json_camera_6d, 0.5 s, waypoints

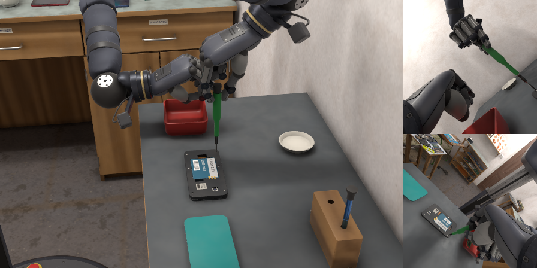R 32 -70 952, -8 77 63, -97 9 -24, 0, tips 14 38 124, 17 62 125, 7 45 62, -10 43 56, -22 42 51. L 34 -86 1080, 86 32 40, -50 67 54, 0, tips 21 -44 81, 17 -48 124, 6 -44 74, -10 -40 66, -23 -38 60. Base. Camera 1489, -1 -83 -56
{"right": {"position": [0.032, -0.070, 0.952], "rotation": [0.242, 0.630, -0.738, -0.967, 0.092, -0.239], "gripper": 0.000, "thumb": [0.014, 0.038, 0.124], "index": [0.017, 0.062, 0.125], "middle": [0.007, 0.045, 0.062], "ring": [-0.010, 0.043, 0.056], "little": [-0.022, 0.042, 0.051]}, "left": {"position": [0.034, -0.086, 1.080], "rotation": [0.099, 0.670, -0.736, -0.505, 0.671, 0.543], "gripper": 0.000, "thumb": [0.021, -0.044, 0.081], "index": [0.017, -0.048, 0.124], "middle": [0.006, -0.044, 0.074], "ring": [-0.010, -0.040, 0.066], "little": [-0.023, -0.038, 0.060]}, "base": [0.000, 0.000, 0.000]}

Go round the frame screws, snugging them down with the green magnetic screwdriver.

{"right": {"position": [0.032, -0.069, 0.953], "rotation": [0.242, 0.630, -0.738, -0.967, 0.092, -0.239], "gripper": 0.000, "thumb": [0.019, 0.060, 0.115], "index": [0.019, 0.042, 0.117], "middle": [0.007, 0.045, 0.062], "ring": [-0.011, 0.042, 0.056], "little": [-0.022, 0.042, 0.051]}, "left": {"position": [0.034, -0.086, 1.080], "rotation": [0.099, 0.670, -0.735, -0.505, 0.671, 0.543], "gripper": 0.000, "thumb": [0.021, -0.044, 0.081], "index": [0.017, -0.048, 0.125], "middle": [0.006, -0.044, 0.075], "ring": [-0.010, -0.040, 0.066], "little": [-0.023, -0.038, 0.060]}, "base": [0.000, 0.000, 0.000]}
